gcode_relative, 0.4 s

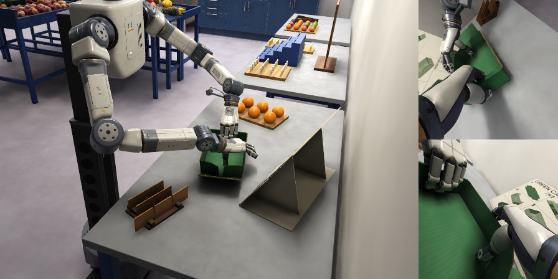R 589 -136 886, 27 22 -94, 71 62 35, 96, tips 13 -8 123, 21 103 125, 4 107 125, -12 107 122, -28 104 102. L 500 37 881, 0 1 -100, -8 100 1, 4, tips 16 -48 122, 21 -66 124, 4 -67 124, -13 -67 121, -27 -68 109. Base. Camera 700 -1262 1624, -17 85 -50, 97 22 4

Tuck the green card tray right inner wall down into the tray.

T1 G91 G1 X0.0 Y0.0 Z0.0 A0.0 B0.0 C0.0 S95.1
T1 M100 (thumb) 2.6 -1.0 -0.3
T1 M100 (index) -0.1 -3.4 0.7
T2 G91 G1 X0.3 Y0.0 Z-16.0 A0.0 B0.0 C0.0 S0.0
